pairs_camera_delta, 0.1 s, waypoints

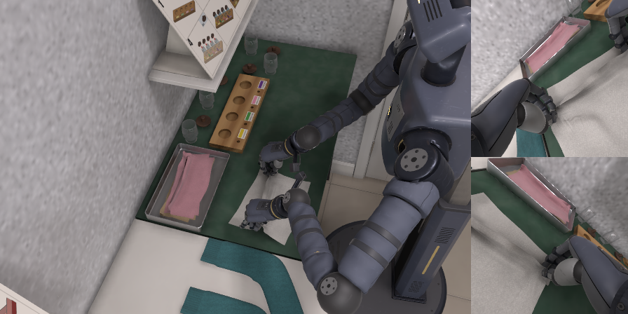R 115 50 1666, 2 61 80, -96 -21 18, 0, tips 15 41 125, 21 54 126, 4 54 126, -13 47 121, -27 49 109. L 73 194 1524, 1 61 79, 92 30 -24, 0, tips 17 -41 122, 21 -57 123, 4 -47 126, -12 -47 121, -27 -89 109. Base. Camera 1372, -5 -61 -79

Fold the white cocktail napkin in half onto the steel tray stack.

R: position x=-1 y=+3 z=+4 rotation rx=+0.0 ry=+0.3 rz=-0.3 thumb thumb_x=+1 thumb_y=+14 thumb_z=-5 index index_x=-1 index_y=-6 index_z=-2 middle middle_x=+1 middle_y=-5 middle_z=-2 ring ring_x=+0 ring_y=+0 ring_z=+0 little little_x=+0 little_y=+0 little_z=+0 | L: position x=+0 y=+0 z=+0 rotation rx=+0.0 ry=+0.7 rz=+0.1 thumb thumb_x=-1 thumb_y=-3 thumb_z=-1 index index_x=+0 index_y=+0 index_z=+0 middle middle_x=+0 middle_y=+4 middle_z=-2 ring ring_x=+0 ring_y=-1 ring_z=+0 little little_x=+0 little_y=-1 little_z=+0 | base forward=+0 left=+0 turn_left=+0.0
